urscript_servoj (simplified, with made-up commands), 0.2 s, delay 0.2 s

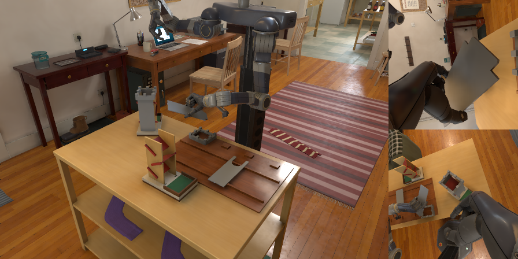R joints 70 92 -50 96 117 -101 72, 395 -223 492, -33 71 -62, 81 -13 -58, 13, tips 15 27 124, 15 65 125, 6 43 74, -10 40 65, -22 39 59. L joints 41 11 -35 96 72 -84 -134, 471 74 179, 70 -45 -56, 47 87 -12, 49, tips 15 -1 124, 15 -84 125, 6 -45 63, -10 -42 56, -22 -42 51. Torso joints 634. Base. Camera 1238 1165 839, -52 -69 -50, -80 60 0
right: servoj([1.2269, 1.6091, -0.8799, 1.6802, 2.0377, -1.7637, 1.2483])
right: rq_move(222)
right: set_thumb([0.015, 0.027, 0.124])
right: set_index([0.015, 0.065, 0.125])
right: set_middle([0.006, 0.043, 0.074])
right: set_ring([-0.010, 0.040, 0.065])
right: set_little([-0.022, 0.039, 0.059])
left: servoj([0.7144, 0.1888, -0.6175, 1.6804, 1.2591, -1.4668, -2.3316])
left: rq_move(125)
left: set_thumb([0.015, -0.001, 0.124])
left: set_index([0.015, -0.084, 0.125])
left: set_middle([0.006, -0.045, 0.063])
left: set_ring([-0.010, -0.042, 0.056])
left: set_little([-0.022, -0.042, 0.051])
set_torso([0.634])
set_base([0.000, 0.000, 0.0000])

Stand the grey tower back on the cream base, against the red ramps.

right: servoj([1.0715, 1.7318, -1.0020, 1.6154, 2.0749, -1.7867, 1.5698])
right: rq_move(215)
right: set_thumb([0.015, 0.025, 0.124])
right: set_index([0.015, 0.068, 0.125])
right: set_middle([0.006, 0.043, 0.075])
right: set_ring([-0.010, 0.040, 0.066])
right: set_little([-0.021, 0.039, 0.060])
left: servoj([0.6864, 0.2224, -0.6323, 1.6935, 1.4072, -1.6091, -2.4720])
left: rq_move(165)
left: set_thumb([0.019, -0.034, 0.122])
left: set_index([0.017, -0.057, 0.121])
left: set_ring([-0.011, -0.042, 0.056])
left: set_little([-0.021, -0.041, 0.052])
set_base([0.000, 0.000, 0.0001])
